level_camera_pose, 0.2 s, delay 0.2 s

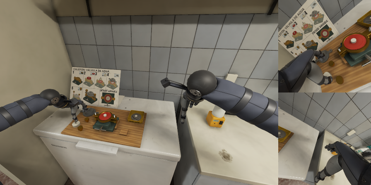R 201 332 379, 0 100 0, 40 0 91, 96, tips 15 -12 123, 21 106 124, 4 106 125, -13 107 122, -28 104 102. L -354 461 501, 0 100 0, -18 0 -98, 66, tips 15 -7 125, 24 -89 126, 6 -87 125, -10 -40 66, -21 -39 59. Base. Camera 555, 0 52 86, 100 0 0
R550583345500600500540500591096t500500500i500500500m500500500r500500500l500500500 L412615375500600500482500402066t500500500i500500500m500500500r500500500l500500500 B500500500

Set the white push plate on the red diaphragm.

L400620374500600500482500402065t500501500i500502500r500499500l500500501
